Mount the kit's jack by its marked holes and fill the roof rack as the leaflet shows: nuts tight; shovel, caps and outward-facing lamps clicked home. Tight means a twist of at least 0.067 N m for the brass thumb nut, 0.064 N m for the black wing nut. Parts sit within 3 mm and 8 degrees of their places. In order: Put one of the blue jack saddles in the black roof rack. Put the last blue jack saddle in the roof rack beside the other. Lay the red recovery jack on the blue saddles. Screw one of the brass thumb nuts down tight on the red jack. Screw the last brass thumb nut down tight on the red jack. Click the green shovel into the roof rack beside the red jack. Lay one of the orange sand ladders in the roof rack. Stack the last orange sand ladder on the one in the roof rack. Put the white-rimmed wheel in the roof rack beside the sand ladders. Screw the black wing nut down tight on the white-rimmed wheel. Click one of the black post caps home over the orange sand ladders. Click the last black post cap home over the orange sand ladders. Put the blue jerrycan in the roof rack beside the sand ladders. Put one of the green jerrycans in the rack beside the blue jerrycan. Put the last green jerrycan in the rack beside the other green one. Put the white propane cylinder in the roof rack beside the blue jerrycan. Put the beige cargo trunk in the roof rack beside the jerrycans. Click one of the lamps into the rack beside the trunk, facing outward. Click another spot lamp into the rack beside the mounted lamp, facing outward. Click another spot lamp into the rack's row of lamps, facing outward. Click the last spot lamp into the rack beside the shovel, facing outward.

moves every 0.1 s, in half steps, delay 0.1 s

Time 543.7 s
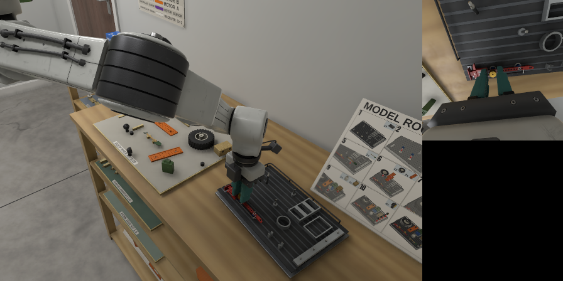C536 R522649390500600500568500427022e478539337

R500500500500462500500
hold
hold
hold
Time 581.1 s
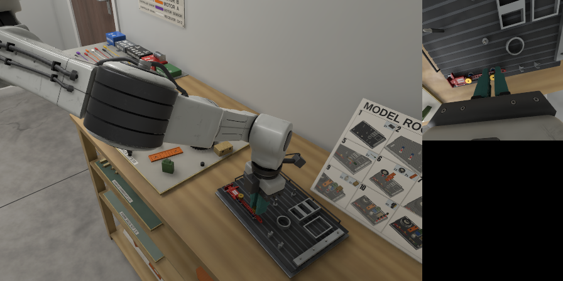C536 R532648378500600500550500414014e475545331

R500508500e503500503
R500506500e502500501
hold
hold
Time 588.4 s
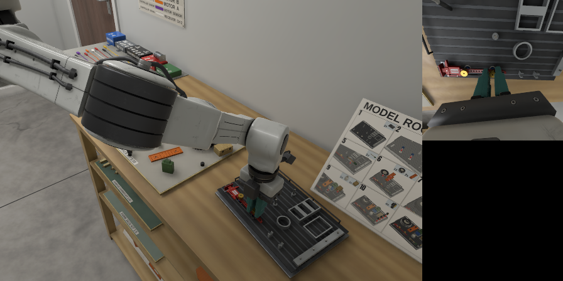C536 R531649377500600500573500431014e475545330

R500498500500540500500
R500498500500580500500e498498499
R500498500500604500500
R500498500500614500500e500504497
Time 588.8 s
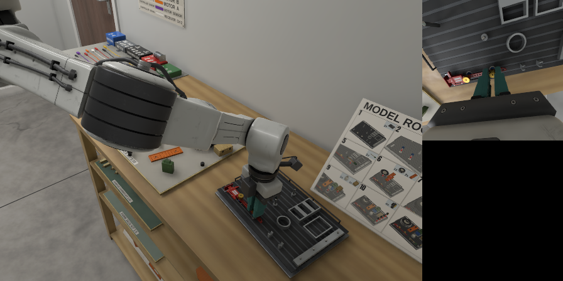C536 R531649377500600500543500410014e474545330

R499498502500620500500
R499498502500622500500e500500497
R499498502500620500500
R499498502500620500500
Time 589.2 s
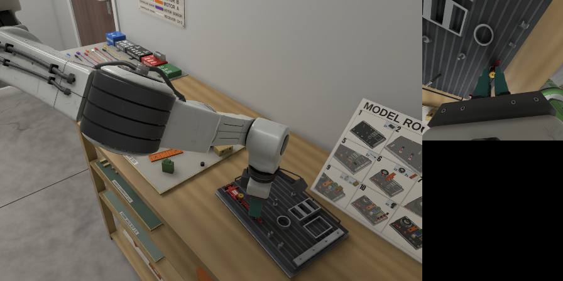C536 R531649377500600500459500409014e474546330

R499498502500620500500e500504497
R499498502500620500500
R499498502500622500500
R499498502500622500500e500504500
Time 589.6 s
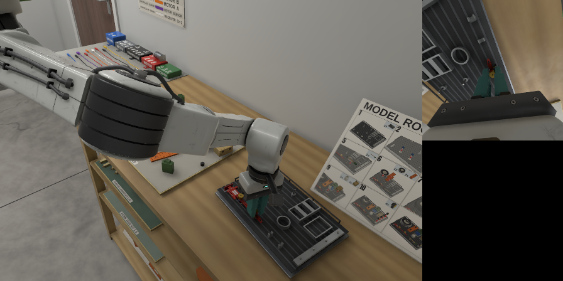C536 R531649377500600500404500473014e473547329

R499498502500620500500
R499498502500620500500
R499498502500622500500e498510496
R499498502500620500500
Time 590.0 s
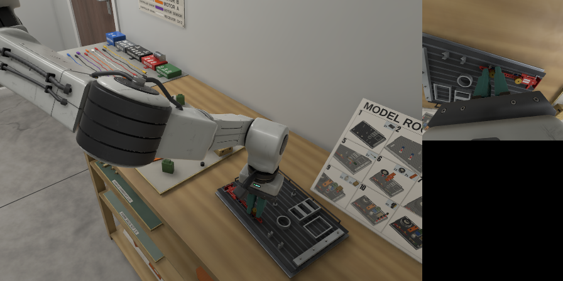C536 R530649377500600500418500557014e473549328

R500498500500620500500e497508497
R500498500500620500500
R500498500500622500500e497506497
R500498500500622500500
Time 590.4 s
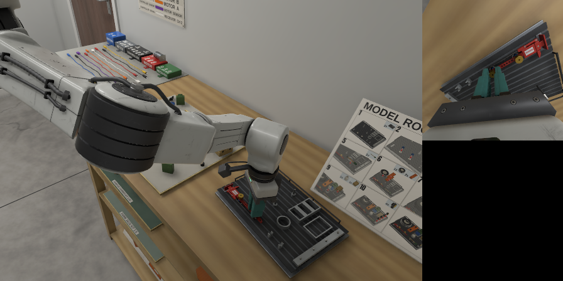C536 R530649377500600500491500600014e472551328

R500498500500620500500
R500498500498620499500e495512496
R500498500498622499500
R500498500500622500500e495512496
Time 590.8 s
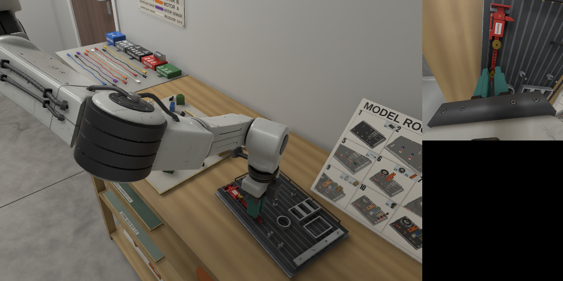C536 R530649377500600500571500570014e471554327

R500498500501620498500
R500498500500616500510e495510496
R500498500500596500508
R500498500500570500500
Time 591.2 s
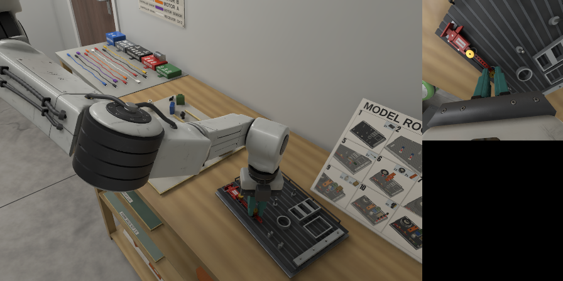C536 R531649377499600500600501493014e470557326

R500498500500538500500
R497500500500514500500
hold
R500500500
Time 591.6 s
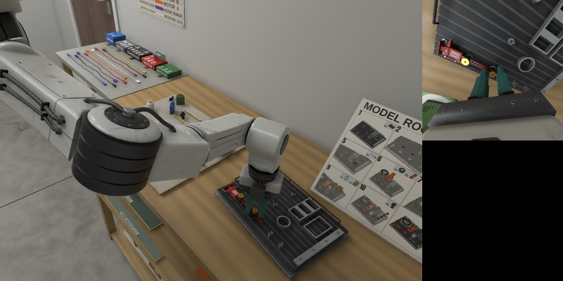C536 R530649377499600500595500469022e470558325

hold
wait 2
R500500500500460500500e503490503
R500500500500420500500
R500500500500396500500e505486504
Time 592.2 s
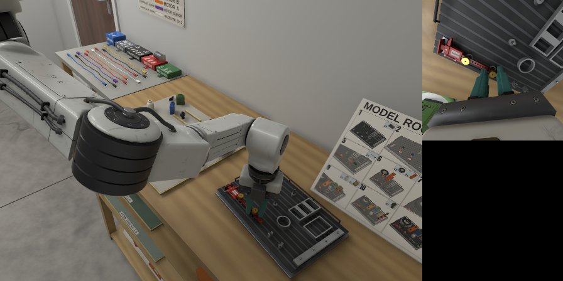C536 R531649377500600500598500479022e470558326

R498500499500386500500
R500498500500380500500e505482504
R499500502500380500500
R500500500500380500500e506482505
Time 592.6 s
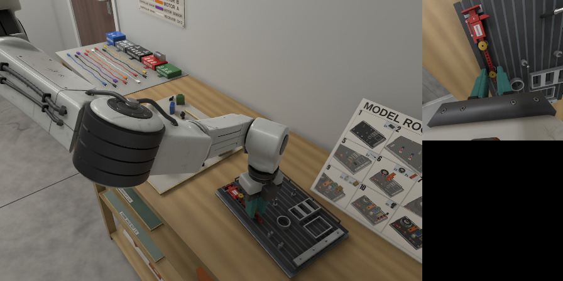C536 R531649377500600500583500556022e471555326

R498500499500380500500
R500496500500380500500e505484504
R500498500500380500500
R500498500500380500500e508484507
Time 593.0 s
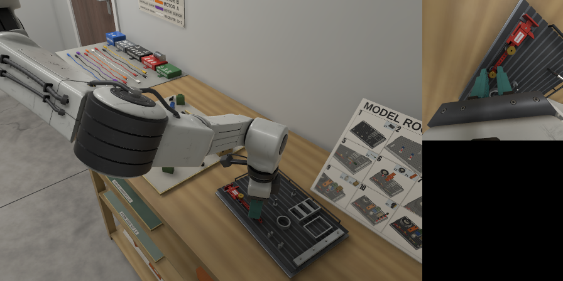C536 R530649377500600500510500599022e472552327

R500500500500380500500
R500498500500380500500
R500500500499380502500e505490504
R500500500499378502500
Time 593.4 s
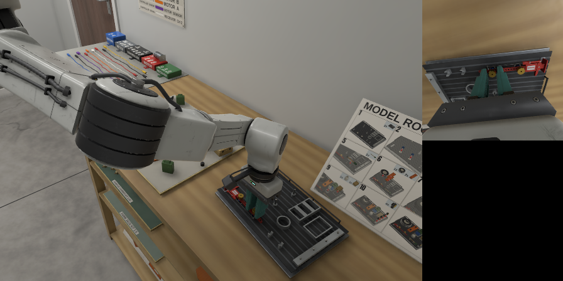C536 R531649377500600500430500572022e472550328

R499498502500378500500e503490505
R498496499500380500500
R500502500500380500500e506492505
R500504500500380500500
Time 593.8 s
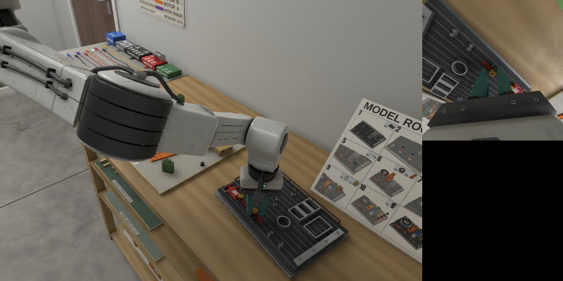C536 R531649377500600500400500492022e473547329

R500496500500380500500e505490504
R500496500500380500500
R500500500500380500500
R498502499500380500500e504498501
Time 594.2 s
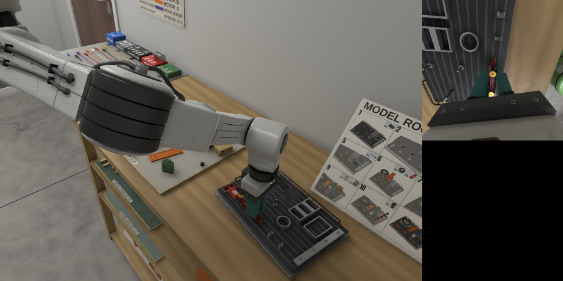C536 R531649377500600500442500419022e474546330

R500498500500380500500
R500498500500378500500e503492503
R500500500500382500478
R500498500500404500500
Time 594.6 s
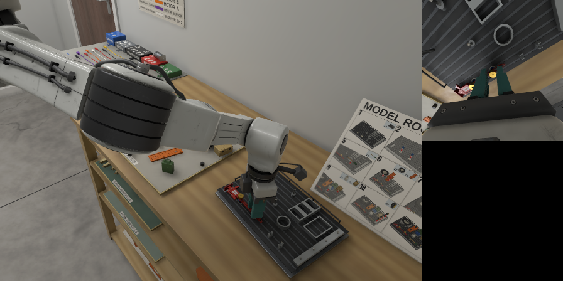C536 R530649377500600500526500403022e474546330

R500500500500430500500
R498500499500462500500
hold
hold
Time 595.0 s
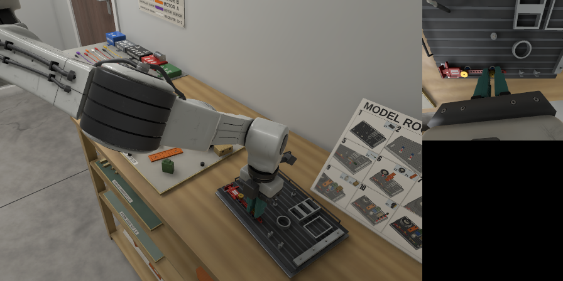C536 R531649377500600500571500430014e474546330

hold
hold
hold
R500500500500538500500
R500500500500580500500e503496503
